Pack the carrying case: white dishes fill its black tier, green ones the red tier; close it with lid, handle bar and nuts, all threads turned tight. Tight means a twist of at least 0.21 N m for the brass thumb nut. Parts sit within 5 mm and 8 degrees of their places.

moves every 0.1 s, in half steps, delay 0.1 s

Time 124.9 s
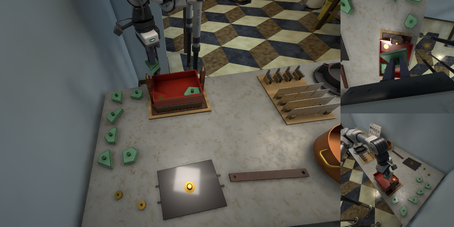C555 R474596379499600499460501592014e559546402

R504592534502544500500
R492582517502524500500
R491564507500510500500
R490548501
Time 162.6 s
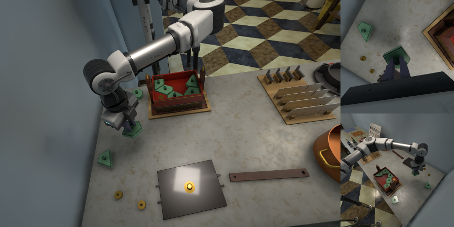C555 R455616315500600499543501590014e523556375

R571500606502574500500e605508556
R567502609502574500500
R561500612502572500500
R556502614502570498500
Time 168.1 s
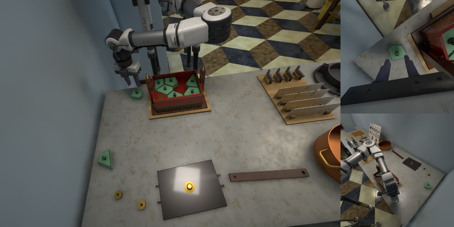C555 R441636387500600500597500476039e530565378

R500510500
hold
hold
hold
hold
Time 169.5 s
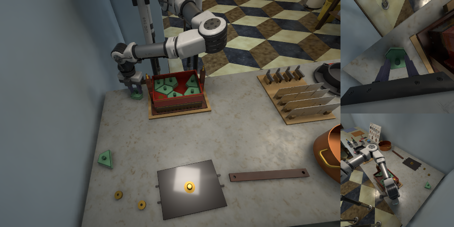C555 R441649387500600500597499475039e529573377

hold
R500498500502500502462
hold
R500500500500500500500
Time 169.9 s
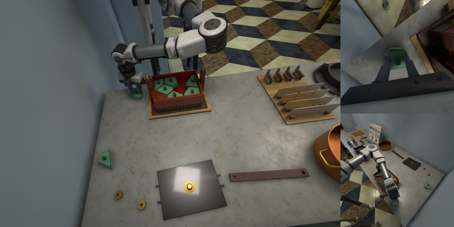C555 R441649387500600500597500475039e529573377

hold
hold
hold
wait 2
R500476500
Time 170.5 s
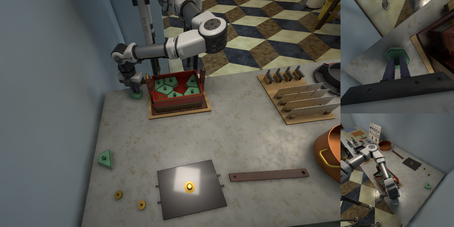C555 R441649387500600500597500475014e529573377

R502448500500498500500
R504418502500486500500
R508402503500474500500
R521392510500460500500e524450515
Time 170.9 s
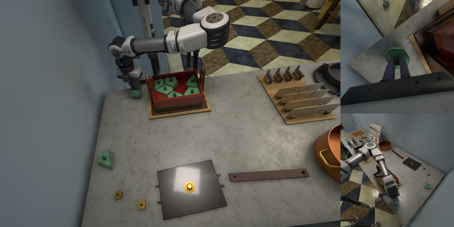C555 R441642387500600500597500477014e530567377

R538394516500448500500e541452525
R568422528502438500500
R593454535502432500500
R612480529502428500500
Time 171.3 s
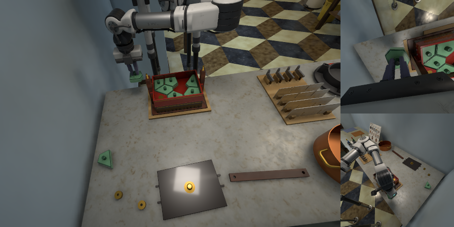C555 R449618391499600500599501515014e540557383

R620494514502428498500
R620502492502432498500
R615502470500436498500
R607500451500442500500
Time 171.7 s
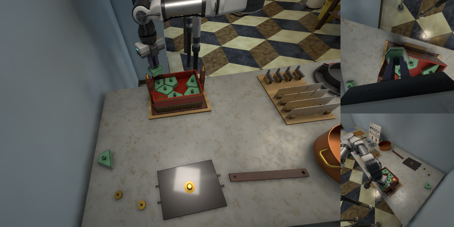C555 R474615394500600500579500562014e563555404

R594500443500452500500
R576502443500470498500
R558504449500484498500
R540512461500492500500
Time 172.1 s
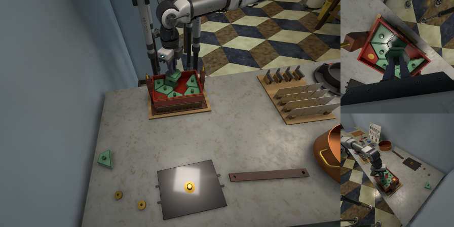C555 R494616383500600500553500585014e575556422

R527518475
R513514486
R504506496
hold
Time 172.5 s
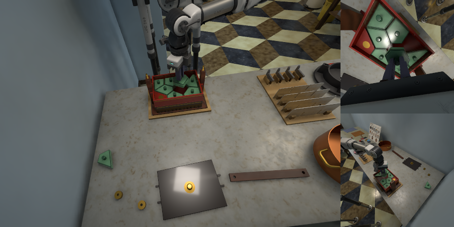C555 R500619377500600501550500587014e576558425

hold
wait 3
R498506500
R498514498
R498522498
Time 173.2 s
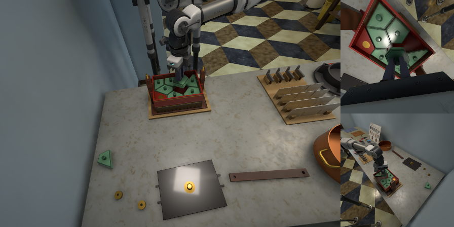C555 R500619377500600500550500587014e576559425

R500528500
R500534500
R500536500
R500532500
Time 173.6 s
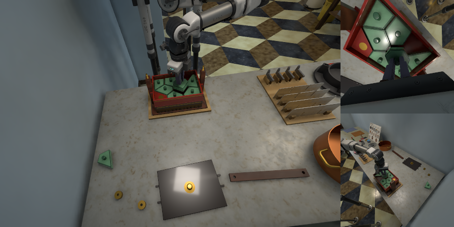C555 R500625377500600501550500586014e576561424

R500528500
R500522500
R500516500
hold
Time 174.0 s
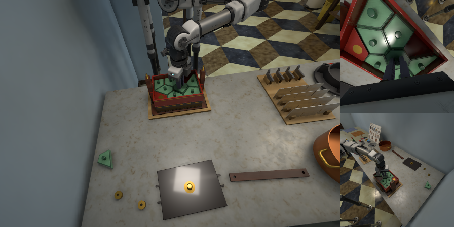C555 R500631376500600500550500586014e576564424

R500502500
hold
hold
R500502500500500500510
R500502500500500500507
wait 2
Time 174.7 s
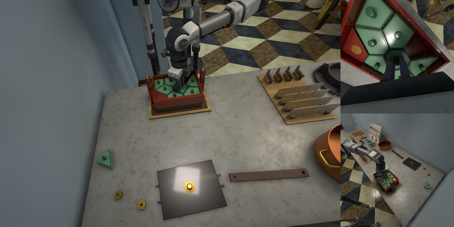C555 R500632377500600500550500586014e576565424

hold
hold
hold
hold
hold
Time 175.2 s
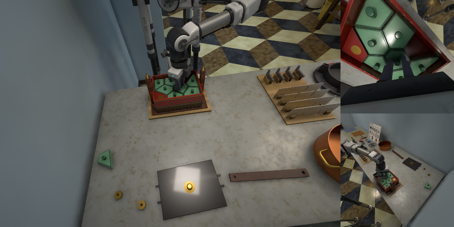C555 R500632377500600500550500586024e576565424

hold
hold
R500474500
R495448495500496500500
R468446470500478498500
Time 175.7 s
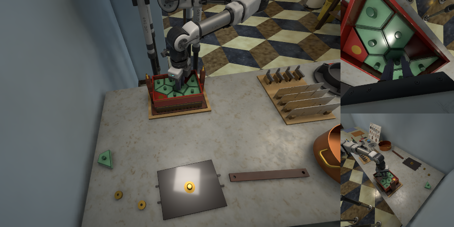C555 R500631376500600500550500586021e576564424

R441462443500454498500e454482415
R423480426500430498500
R421490425500412498503
R425496430500402498500
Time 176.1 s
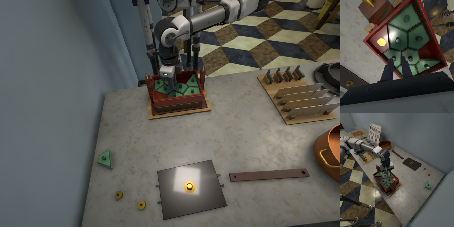C555 R489622366501600500521499598021e568559409

R432498436500400496505
R439500441500400496500
R441500444500400498508
R441500446500400498500
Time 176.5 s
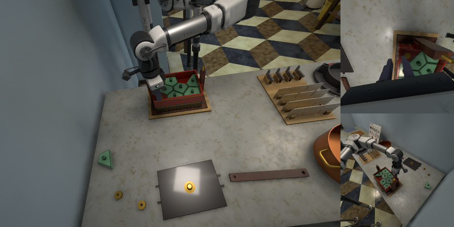C555 R475621352504600503451500587026e552556392

R441500446502402500500
R444500448502402500500e439504461
R444500448502400500505e439504465
R444500448504400500500e438504467
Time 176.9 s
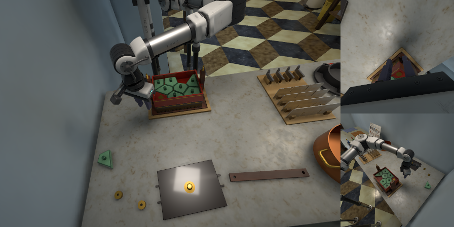C555 R462621341502600506405500532029e539555383

R444500448504402502500e440504471
R442500448502402502500e443504475
R441500446502402502504
R439500443502400502500
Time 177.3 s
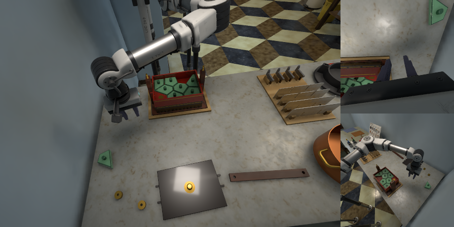C555 R450621330497600509408500461034e526556376

R436502439502400502500
R432504435500402504500
R427508430500402504500
R425520426500406504500
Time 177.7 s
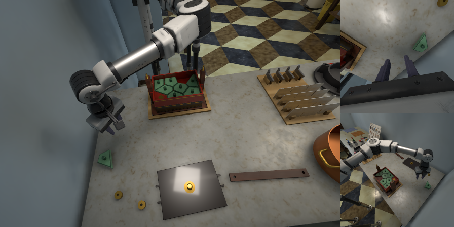C555 R438622318491599506450501413038e511557372

R425534426498414504500
R439548441498442502500
R459556459498470500500
R477554477498488500500
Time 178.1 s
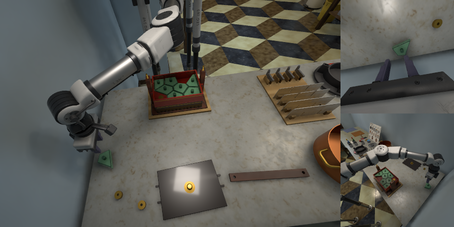C555 R422628302486599499516501401038e490562370

R490546487
R497528494
hold
hold
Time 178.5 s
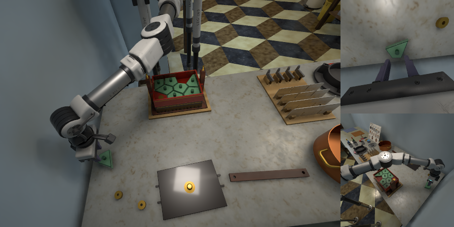C555 R418638299486599497521500402038e483568370

hold
hold
hold
hold
R502522500
